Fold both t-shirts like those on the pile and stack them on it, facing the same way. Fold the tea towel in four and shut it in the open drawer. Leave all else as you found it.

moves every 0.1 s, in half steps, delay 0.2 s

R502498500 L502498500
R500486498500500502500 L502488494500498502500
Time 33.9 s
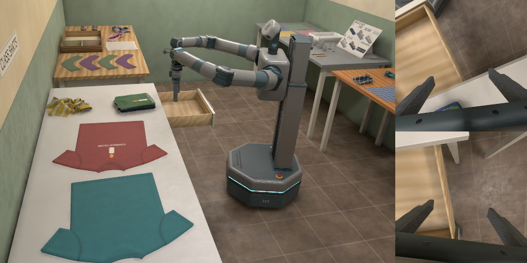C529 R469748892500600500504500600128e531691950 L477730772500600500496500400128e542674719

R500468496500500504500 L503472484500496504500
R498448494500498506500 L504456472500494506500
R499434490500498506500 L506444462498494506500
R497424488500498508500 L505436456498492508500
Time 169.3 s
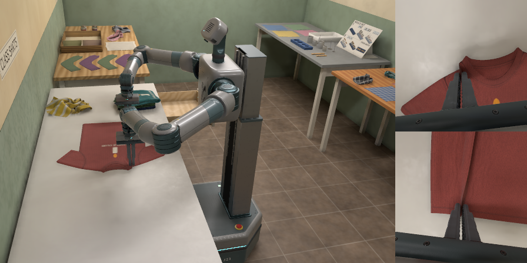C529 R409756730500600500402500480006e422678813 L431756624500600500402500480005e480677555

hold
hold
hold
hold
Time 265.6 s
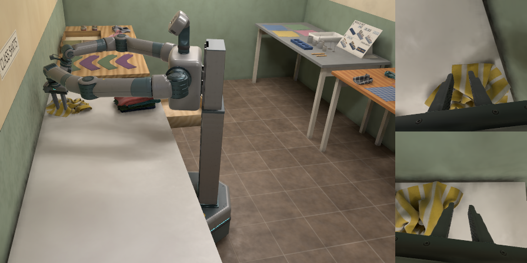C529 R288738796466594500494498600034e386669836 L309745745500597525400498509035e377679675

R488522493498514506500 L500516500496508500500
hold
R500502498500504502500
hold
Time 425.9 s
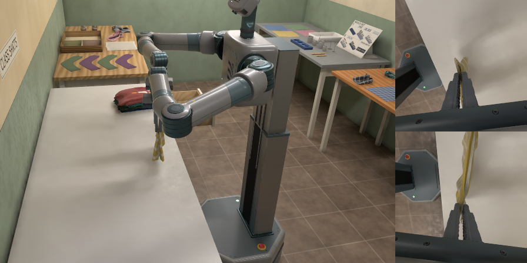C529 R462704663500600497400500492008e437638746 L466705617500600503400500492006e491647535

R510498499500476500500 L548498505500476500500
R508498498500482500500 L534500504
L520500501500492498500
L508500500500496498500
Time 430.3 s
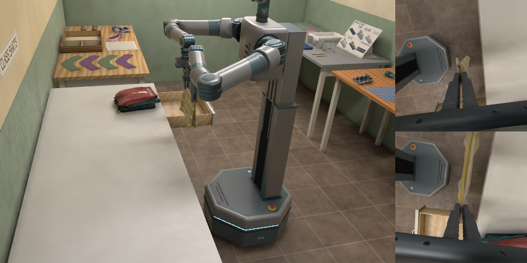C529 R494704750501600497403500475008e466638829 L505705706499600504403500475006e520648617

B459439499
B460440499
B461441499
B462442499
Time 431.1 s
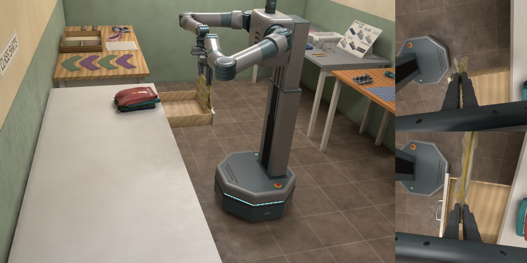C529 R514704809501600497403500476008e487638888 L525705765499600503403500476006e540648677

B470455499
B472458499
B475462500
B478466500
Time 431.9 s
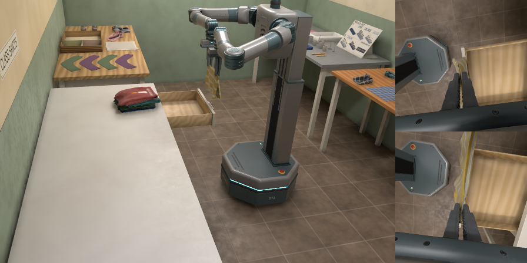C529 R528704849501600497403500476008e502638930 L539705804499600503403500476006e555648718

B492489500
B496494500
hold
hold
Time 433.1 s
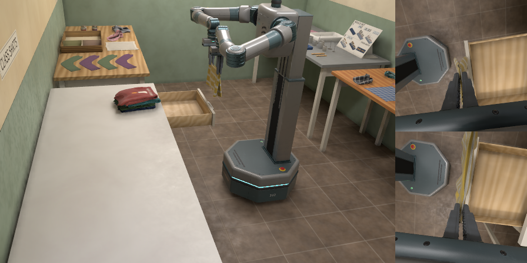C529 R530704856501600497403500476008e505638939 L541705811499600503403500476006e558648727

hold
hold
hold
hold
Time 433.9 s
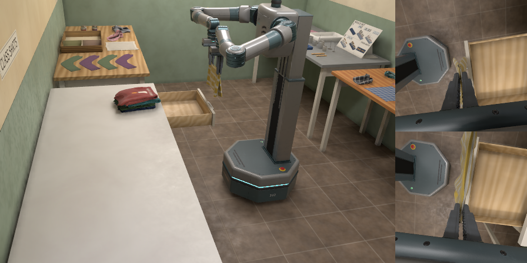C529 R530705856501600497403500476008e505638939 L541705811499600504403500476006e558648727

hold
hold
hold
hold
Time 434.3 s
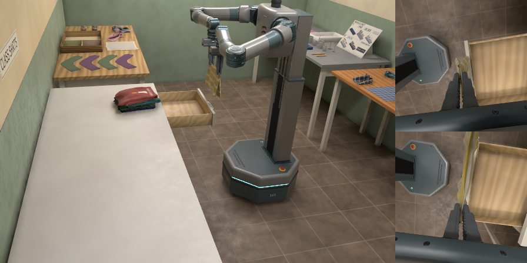C529 R530705856501600497403500476008e505638939 L541705811499600504403500476006e558648727

hold
hold
hold
hold
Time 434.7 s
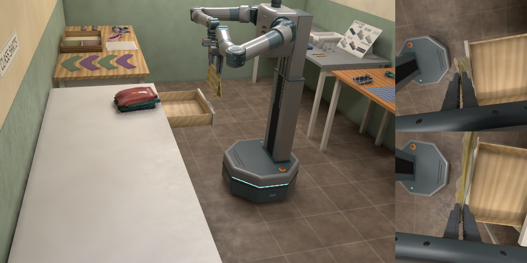C529 R530704856501600497403500476008e505638939 L541705811499600504403500476006e558648727

hold
hold
hold
hold
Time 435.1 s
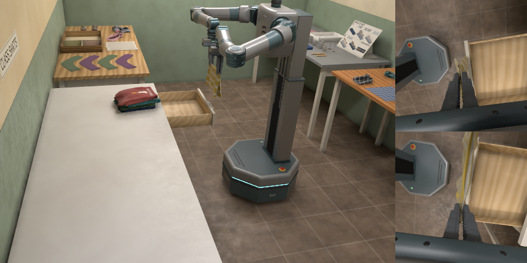C529 R530704856501600497403500476008e505638939 L541705811499600504403500476006e558648727

hold
hold
hold
hold
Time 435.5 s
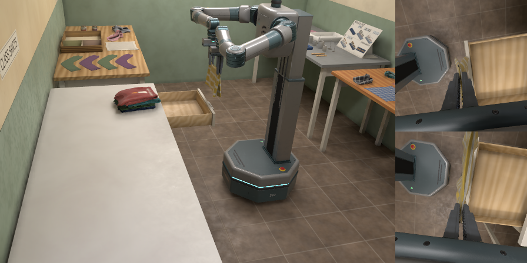C529 R530704856501600497403500476008e505638939 L541705811499600504403500476006e558648727

hold
hold
hold
R511514515 L511514513
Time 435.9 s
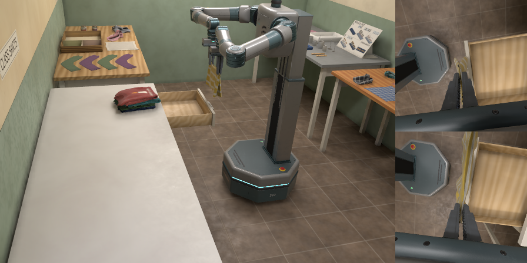C529 R530705856501600497403500476008e505638939 L541705811499600504403500476006e558648727

R520530527 L520530527
R526544536500498500500 L528542536
R524548537 L526546538500498502500
R518548533 L520548531
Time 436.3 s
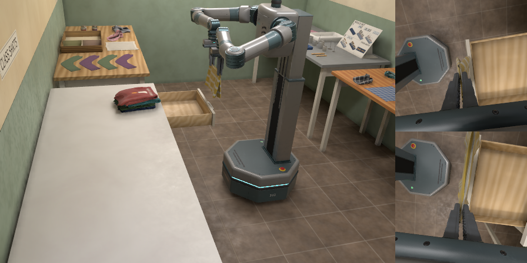C529 R532708858501600497403500476008e506640940 L543708814499600504403500476006e557650728

R512548527 L514548527500498500500
R507548518 L507548520
R503550516 L503550516
R499552514 L499552514
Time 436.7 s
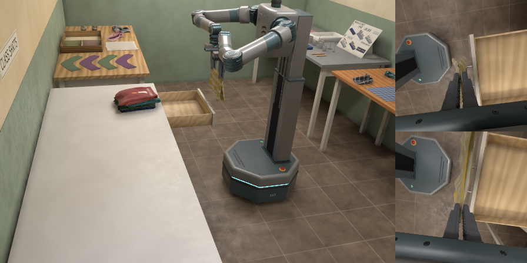C529 R535716863501600497403500475008e508646945 L546716819499600503403500475006e555656733

R497552512 L499554512
R497552510 L497552510
R500550508 L498550508
R500548506 L498546506
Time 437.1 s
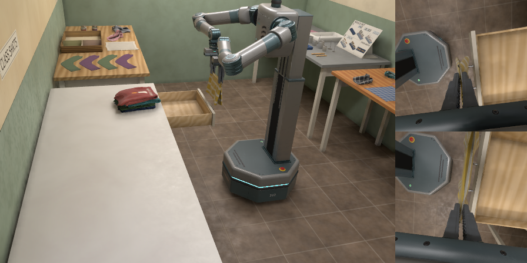C529 R534724865501600497403501475008e510652949 L546724821499600503403500475006e555663735

R498542504 L498542504
R492536500 L492536500
R482530495500500498500 L482530495500500498500
R466526492500500496500 L469526490502500496500
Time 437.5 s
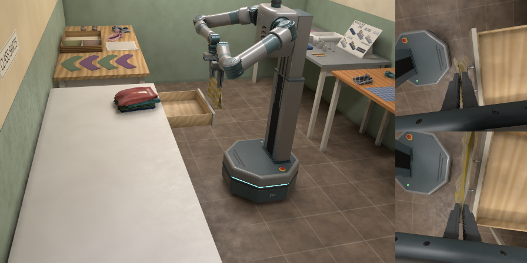C529 R534733867501600497403501475008e512657950 L545733822499600503403500475006e557668736

R455522487502500494500 L455522487502500494500
R443520485502498492500 L443520485502500492500
R437520482502498492500 L437520482502500492500
R435520484502500492500e491494481 L435522482502500492500
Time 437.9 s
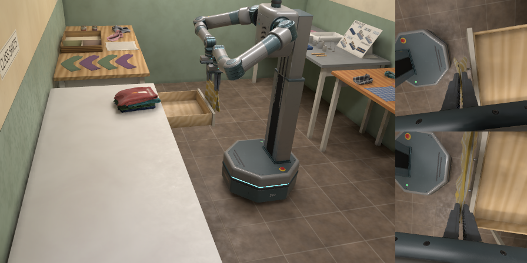C529 R528738865504600498403503475008e512658950 L539737821502600504403503475006e558669736

R437524484500500494500 L439524482502500494500
R443528485500500494500 L443528485502500494500
R449534487500500494500 L447532485502500494500
R451538487502500496500 L451540487
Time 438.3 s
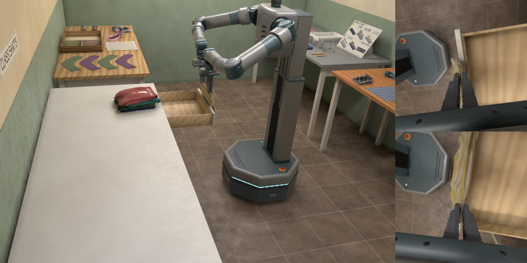C529 R517742863509600499404509475008e511658947 L528742818507600505403508476006e557669736

R453544487502500496500 L453544487502500496500
R455548487502500496500 L455548487500500496500
R455550487 L455548487
R457550489500500498500 L457550489500500498500
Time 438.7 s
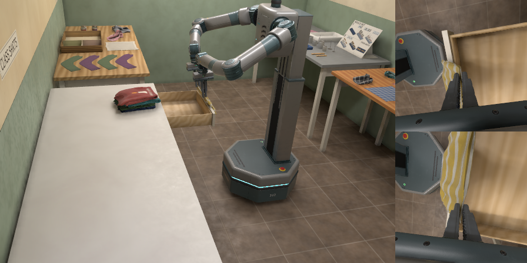C529 R509748860513599500404512475008e511660943 L520748816511599507404512476006e556671739

R459550490 L459550490
R459550490 L461550490
R461548490 L461550490
R463550490 L463550490
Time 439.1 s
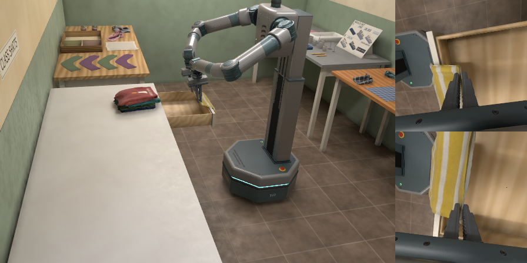C529 R501757858515599500404514475008e511665938 L512757814513599507404514476006e555674743

R465550490 L465552490e490516531
R467550490 L467550490
R466548492 L467548490
R468544492e502520462 L467544490
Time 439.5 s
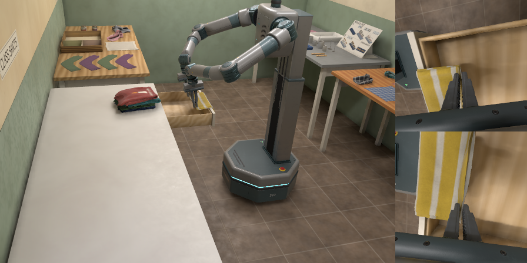C529 R494766857515599500404514475008e511669933 L506766812513599507404514476006e554677747

R466540492e500516460 L467540490
R465534490 L465534490
R465530490 L465530490
R463526490500500504500 L462524492500500504500
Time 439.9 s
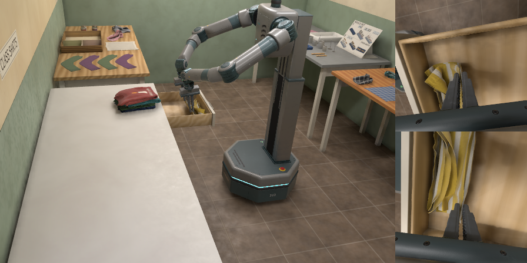C529 R489773855515599500404514475008e512673927 L501773811513599507404514476006e553679753

R463522490 L463522490
R463518490498500506500 L463518490498498506500
R465514490498500506500 L465514490498498506500
R464512492 L467512490498500506500
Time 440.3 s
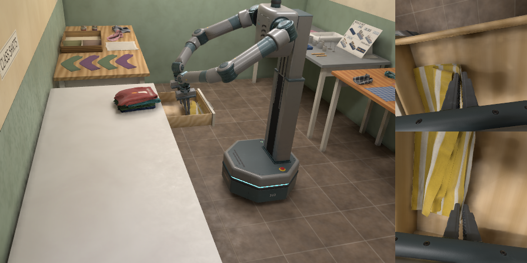C529 R483778854514599500404513475008e512675921 L494778809512599507404513476006e551681758

R466508492500500506500 L467508490500500506500
R468506492 L469508490498500506500
R470506492500500506500 L469506490
R470504492 L470504492498500506500
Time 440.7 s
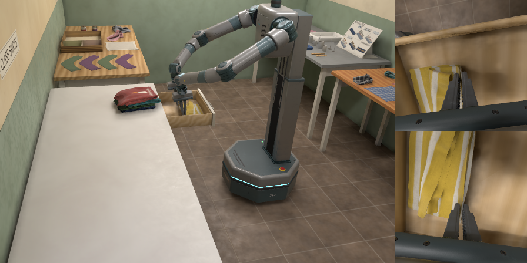C529 R476781852511599499404510475008e512676917 L487781807509599506404510475006e550682762

R474502493498500506500 L472502492
R482500495 L482500495
hold
L498496498500500502500
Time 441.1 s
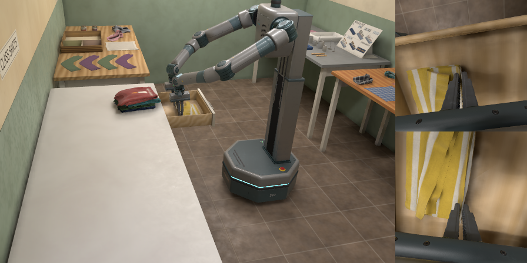C529 R471782851508600498403508475008e513677913 L482782806506600505403508475006e548682766

hold
R502498500
L502498500
hold
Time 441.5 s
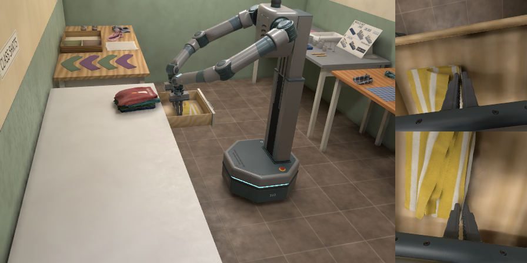C529 R470782850508600498403507475008e513677912 L481782806506600505403507475006e548682767

hold
L502498502
hold
L502498502
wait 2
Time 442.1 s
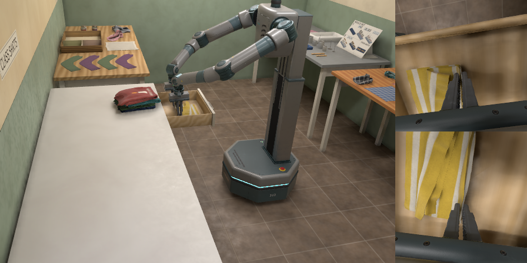C529 R470782850508600498403507475008e513677912 L481782806506600505403507475006e548682767

R508476502502498498500 L512476501500500498500
R516454503 L520456501
R524436505e484464527 L526438503500498496500e498470462
R528432508500500496500 L530434506502500496500
R532434508 L532434506
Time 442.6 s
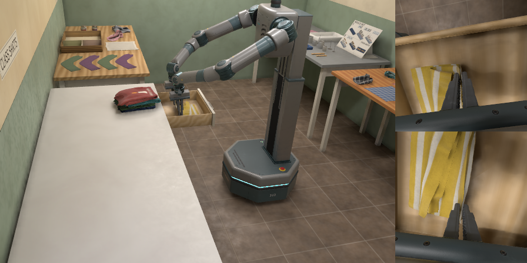C529 R471778851508600499404508475008e512676914 L483778806506600505403507476006e548681765

R533434510500500494500 L534434508502500494500
R536432508502500494500 L538432508
R539428510502500494500 L539426510502500494500
R543422511502498494500 L543422511502500494500
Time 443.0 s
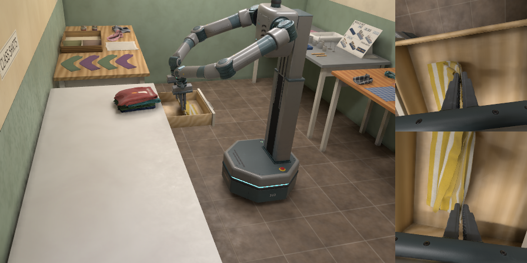C529 R476767852510599499404510475008e510670921 L488767808508599506404510475006e549676757

R549420513502500494500e490460533 L549420511500500492500
R551422513502500494500e492460532 L553422513500500492500e500466470
R553428513502500492500e494464530 L553428513502500492500
R551440513e497474524 L551442513
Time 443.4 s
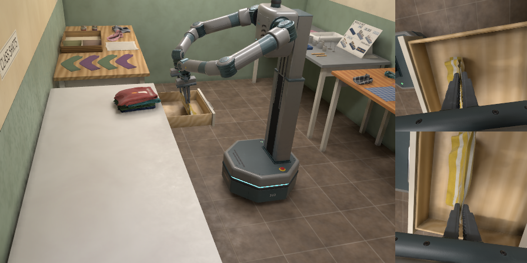C529 R483755854513599500404512475008e508664927 L495755809511599507404513475006e550671750

R551454513500498492500e499482522 L549454511502500492500
R547468511500498492500 L547468511502500492500
R545480513502500492500 L547480513502500492500
R543488511502500492500 L545488511500500492490
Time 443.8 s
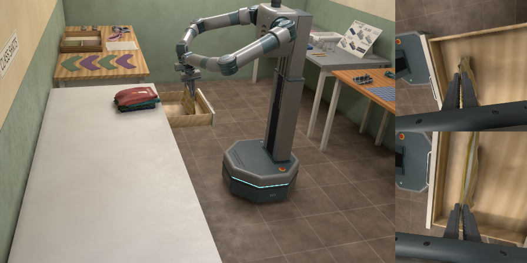C529 R491745856516599501405516475008e507658933 L503745811515599508404516476006e550666745

R543490511502500492500 L543492511500500492500
R541492510502500492500 L541492510502500492500
R541492510502500492500 L539492510502500492500
R539494510503500490500 L539494510502500492500
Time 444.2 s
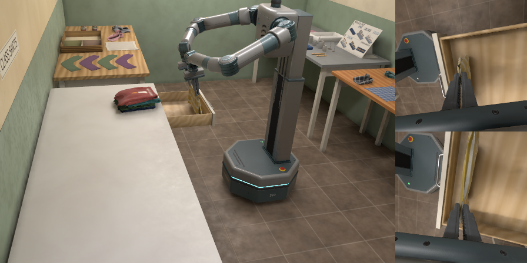C529 R498743858520598502405520475008e508657936 L510743813519598508405520476005e552666743

R537496510503500490500 L536496508502500492500
L526498505
R514498503 L514498503500500496500
hold
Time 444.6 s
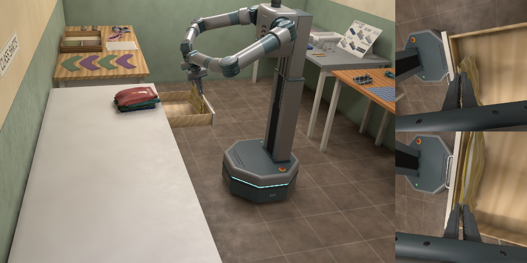C529 R504743859525597503406525475008e508658937 L516743815523597510406525476005e553668742

R504498500 L504498500500500498500
hold
hold
hold
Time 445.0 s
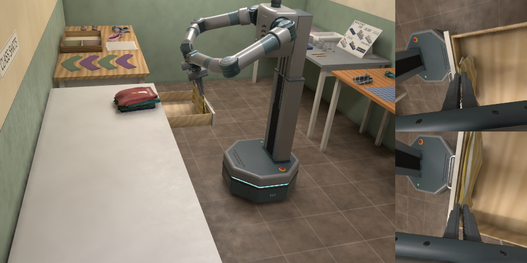C529 R505743859526596504407526475008e508658937 L517743815524596510406526476005e553668742

hold
hold
hold
hold
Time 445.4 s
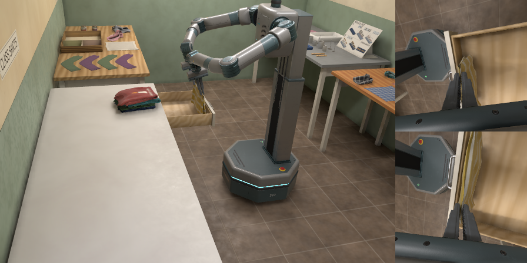C529 R505743859526596504407526475008e508658937 L517743815525596510406526476005e553668742

hold
hold
hold
hold
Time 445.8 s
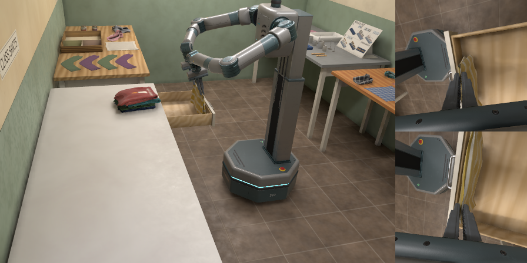C529 R505743859526596504407526475008e508658937 L517743815525596510406526476005e553668742

hold
hold
hold
hold
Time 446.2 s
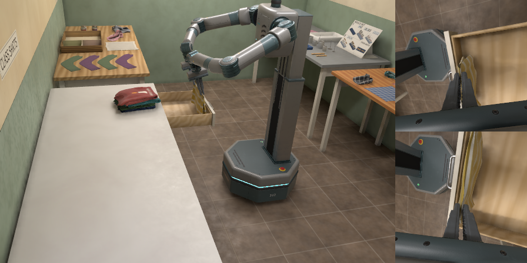C529 R505743859526596504407526475008e508658937 L517743815525596510406526476005e553668742

hold
hold
hold
hold
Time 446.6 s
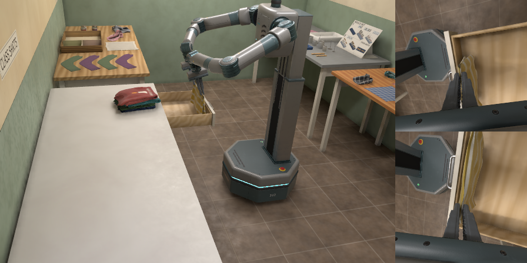C529 R505743859526596504407526475008e508658937 L517743815525596510406526476005e553668742

hold
hold
hold
hold
